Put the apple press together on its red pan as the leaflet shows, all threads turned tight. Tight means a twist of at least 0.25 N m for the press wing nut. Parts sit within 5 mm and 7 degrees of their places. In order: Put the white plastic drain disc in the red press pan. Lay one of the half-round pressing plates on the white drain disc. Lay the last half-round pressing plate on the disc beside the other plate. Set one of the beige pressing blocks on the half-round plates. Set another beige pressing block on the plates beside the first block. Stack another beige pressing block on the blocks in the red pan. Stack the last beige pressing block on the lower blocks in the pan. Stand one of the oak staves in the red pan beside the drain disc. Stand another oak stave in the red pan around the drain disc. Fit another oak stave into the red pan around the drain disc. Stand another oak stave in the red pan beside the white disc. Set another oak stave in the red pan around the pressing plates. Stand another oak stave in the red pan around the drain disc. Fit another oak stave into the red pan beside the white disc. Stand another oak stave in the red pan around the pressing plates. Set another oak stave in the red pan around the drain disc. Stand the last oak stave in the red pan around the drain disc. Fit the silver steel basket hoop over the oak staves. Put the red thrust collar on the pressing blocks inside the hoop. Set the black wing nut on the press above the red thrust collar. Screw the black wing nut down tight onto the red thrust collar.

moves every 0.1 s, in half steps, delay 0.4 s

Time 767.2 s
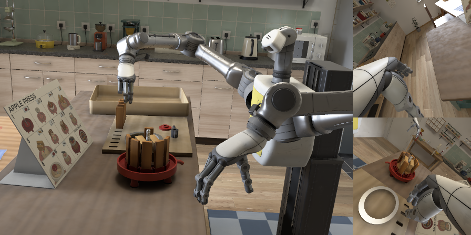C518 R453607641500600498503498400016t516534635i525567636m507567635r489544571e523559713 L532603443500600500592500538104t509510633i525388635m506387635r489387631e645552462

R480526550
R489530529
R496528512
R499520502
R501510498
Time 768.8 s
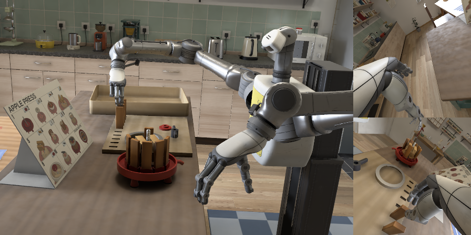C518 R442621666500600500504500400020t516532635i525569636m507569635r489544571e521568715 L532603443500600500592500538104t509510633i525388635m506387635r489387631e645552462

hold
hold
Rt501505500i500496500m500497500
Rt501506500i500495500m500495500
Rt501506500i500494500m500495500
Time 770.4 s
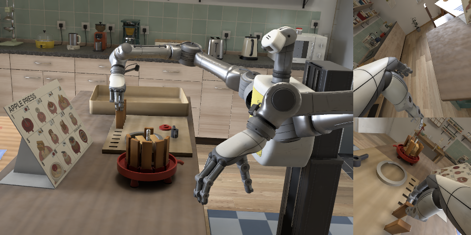C518 R442625666500600500504500400006t517540634i526562636m507562635r489544568e521569715 L532603443500600500592500538104t509510633i525388635m506387635r489387631e645552462

R502464497t502522492r500501497
R504446495t502522492r500501497
R507438483500498500500t502522492r500501498
R513442465500494500500t502521492
R521454438500488500500t502521492r499502499e485478476
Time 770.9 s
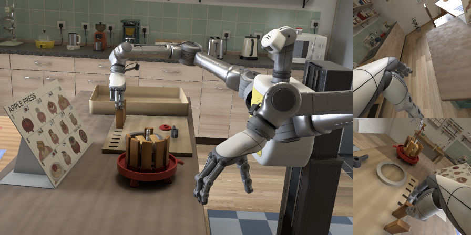C518 R442622666500600500504500400006t517540634i525561636m507562635r489544563e521567715 L532603443500600500592500538104t509510633i525388635m506387635r489387631e645552462

R526464415500484500500t502521492e480478470
R532470399500480500500t502521492e476480465
R534474393500478500500t501521492e471484461
R537476390498478499500t501521492e469486457
R535478389497480500500t501521492e466486452
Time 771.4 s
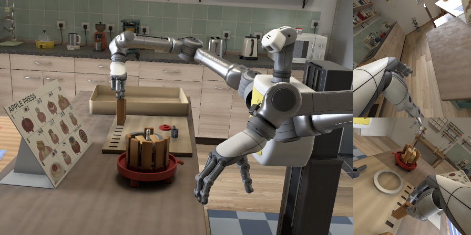C518 R445609657500600500510500400006t517540634i525562636m507562635r489547560e520561711 L532603443500600500592500538104t509510633i525388635m506387635r489387631e645552462

R537480390497480500500t501521492e464488448
R537478390498478499500t501521492e464484441
R535478389498478499500t501521492e462486434
R535478389498478499500t501521492e462488430
R535478389497478500500t501521492e465488427
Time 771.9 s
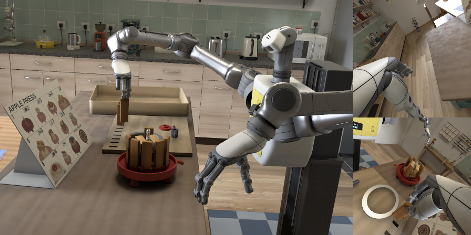C518 R453602630500600500528500404005t517540634i525562636m507562635r488547560e513557701 L532603443500600500592500538104t509510633i525388635m506387635r489387631e645552462

R537478390497480500500t501521492e466486422
R537478390498480499500t501521492e467488416
R534478393498480499500t501521492e468492412
R532486399498480499500t501521492e474494414
R529502414499486502500t501521492e479498427
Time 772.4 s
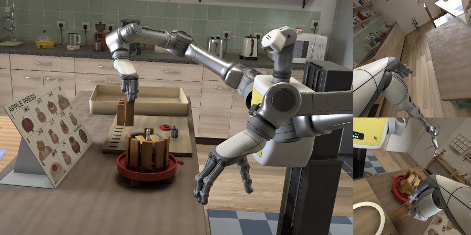C518 R462596602500600499547499412005t517540634i525562636m507562635r488547560e504553684 L532603443500600500592500538104t509510633i525388635m506387635r489387631e646552462

R521514438499492502500t500521492e485504449
R515522464t500521492e488510469
R507528483498498499500t500521492e492514484
R505530494t500521492
R503522500t500521492
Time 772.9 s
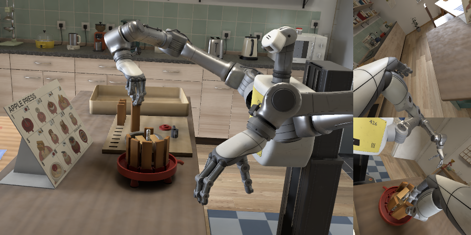C518 R469593577501600499560498420005t517540634i525562636m507562635r488547560e499552666 L532603442500600500592500538104t509510633i525388635m506387635r489387631e646552462

R503512502499500502500t500521492
Rt500521492
Rt500521492
Rt500521492
Rt500521492
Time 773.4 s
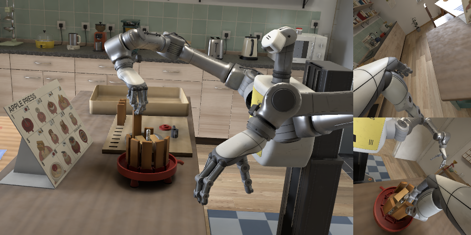C518 R471599573502600498561498421005t517540634i525562636m507562635r488547560e497555665 L532603443500600500592500538104t509510633i525388635m506387635r489387631e646552462

Rt500521492
R502502501t500521492
Rt500521492
Rt500521492
Rt499521492
Rt499521492
R503502500t499521492
R504510498t499521492
R506520495503500500500t499521492
R508530493t499521492
R508536493t499521492
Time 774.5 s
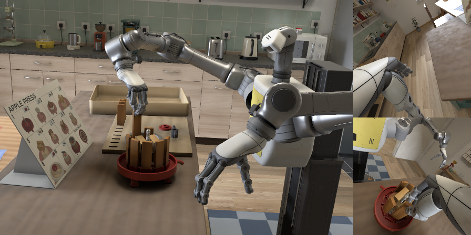C518 R470600574501600498561498421006t517540634i525562636m507562635r488547560e497555665 L532603443500600500592500538104t509510633i525388635m506387635r489387631e646552462

R505536496502502501500t499521492
R504530498t499521492e497508498
R503522500t499521492e498502496
R503516500t499521492
R503514500t499521492
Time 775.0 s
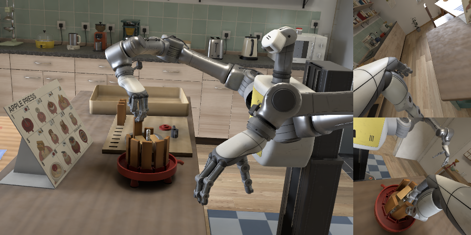C518 R471607572501600500561499420006t517540634i525562636m507562635r488547560e496558665 L532603443500600500592500538104t509510633i525388635m506387635r489387631e646552462

R503516500t499521492
R503520500t498521492m500492496
R503522500t498521492
R503522500t498521492
R503520500t498521492i498489496
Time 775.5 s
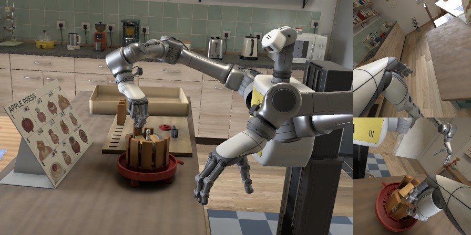C518 R471611572501600500560499420006t517540634i525562636m507562635r488547560e496559665 L532603443500600500592500538104t509510633i525388635m506387635r489387631e646552462

Rt498521492
R503506500t498521492
R502504501t498521492
Rt498521492
Rt498516494i499491497m499494497
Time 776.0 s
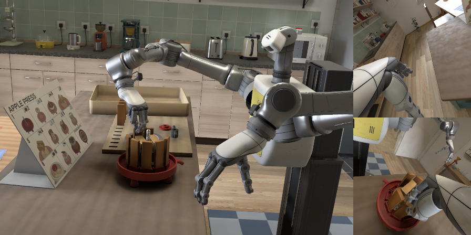C518 R472616572501600500560499420006t517540634i526562636m507562635r488547560e495562666 L532603443500600500592500538104t509510633i525388635m506387635r489387631e646552462

R503504500t499505498i500497499m500498499
Rt500499500i499500500m500501500
Ri499501500
Ri500501500m500501500
Rt500500499i500501500m500501500
Rt500498500i500503500m500503500
Rt499496500i500504500m500504500
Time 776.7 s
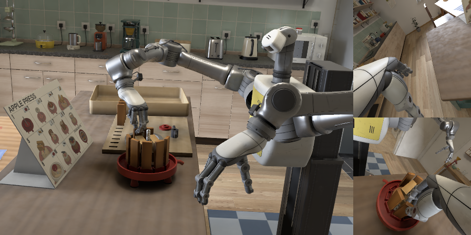C518 R472616572501600500560499420009t516538635i526562636m508563635r488547560e495562666 L532603443500600500592500538104t509510633i525388635m506387635r489387631e645552462

Rm500503500r500499501
Rm500501500r500498505
R503498500r500499505
R503490500m499499500r501499506
R502476501r501499505e503484492
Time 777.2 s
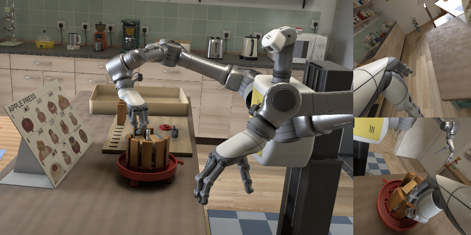C518 R472616572501600500560499420016t516534634i526567636m508567635r488547560e495562666 L532603443500600500592500538104t509510633i525388635m506387635r489387631e646552462

R500458503r500499505e506476495
R500448510500502500500r500499503e508474499
R495450531500504500500r500499502e513476517
R487460555500508500500e515482536
R479478579500514500500e520488557
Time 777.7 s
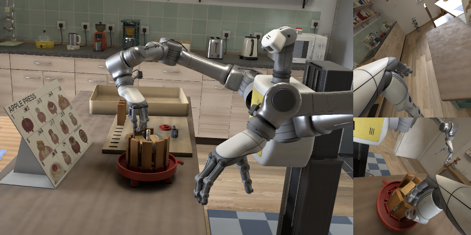C518 R471611573501600500560499420017t516534634i526567636m507567635r489544569e496559666 L532603443500600500592500538104t509510633i525388635m506387635r489387631e646552462

R476496597500518500500
R474506605500518500500
R473508607500518500500e528508573
R473510604503518500500e530504564
R473510604503518500500e532502558
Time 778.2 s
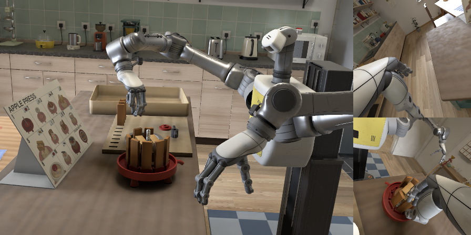C518 R467603588501600499553499415017t516534634i526567636m507567635r489543571e501555678 L532603443500600500592500538104t509510633i525388635m506387635r489387631e646552462

R473510604502518501500
R473508604502518501500
R473508604500518500500
R471508606500518500500e529506541
R471510606502518501500e528504536
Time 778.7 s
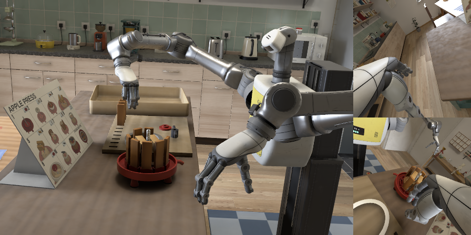C518 R459605616501600499538499408017t516534634i526567636m507567635r489543571e510557697 L532603443500600500592500538104t509510633i525388635m506387635r489387631e646552462

R473508604503520500500e525504531
R474508603503518500500e521508525
R473508604502518501500e518510523
R474510603502518501500e514510518
R473510600502518501500e510508513
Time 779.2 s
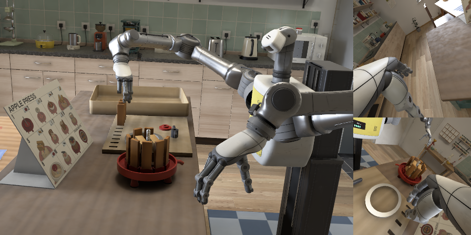C518 R452607643501600499522499402017t516534634i526567636m507567635r489543571e518560709 L532603443500600500592500538104t509510633i525388635m506387635r489387631e646552462

R477514588503514500500
R481518573502512501500
R487524548
R493528530502504501500
R499526512
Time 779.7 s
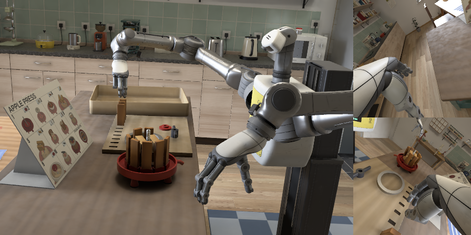C518 R444610670500600499507499400017t516534634i526567636m507567635r489543571e523563715 L532603443500600500592500538104t509510633i525388635m506387635r489387631e645552462

R502520501
hold
R502502497
hold
hold
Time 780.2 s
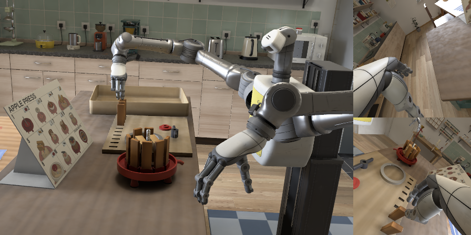C518 R442616677500600499503499400017t516534634i526567636m507567635r489543571e523566716 L532603443500600500592500538104t509510633i525388635m506387635r489387631e645552462

hold
hold
R504500495
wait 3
R503510500t500498500i500502500m500503501
R503520500
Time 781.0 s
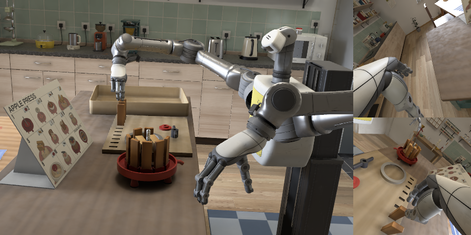C518 R442616677500600500503500400017t516534634i526567636m507567635r489543571e523566716 L532603443500600500592500538104t509510633i525388635m506387635r489387631e645552462

R504532498m500502500
R502536497e489506494
R504532498e489504494
R502522497e489506494
R504512498
hold
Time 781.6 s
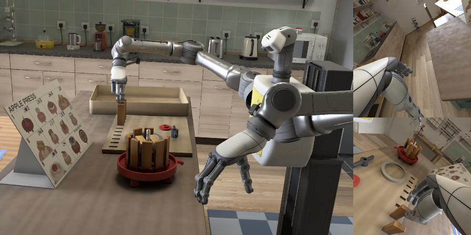C518 R442621677500600500503500400021t515532634i526569636m507569635r489543571e523568717 L532603443500600500592500538104t509510633i525388635m506387635r489387631e645552462

R503500500
hold
hold
hold
Rt501504500i500495499m500497500
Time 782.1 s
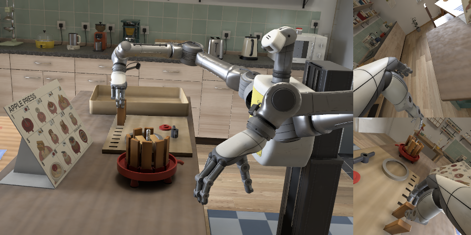C518 R442625677500600500503500400021t515532634i526569636m507569635r489543571e523569717 L532603443500600500592500538104t509510633i525388635m506387635r489387631e645552462

Rt501505500i500493499m500495500
Rt501505500i500494500m500495500
Rt501505500i500496500m500495500
Rt501504500i500495500m500495500
Rt500499500i500499500m500495500
Rt500505498i499498499m500498499
Rt502515495i498495498m500496497r500500498
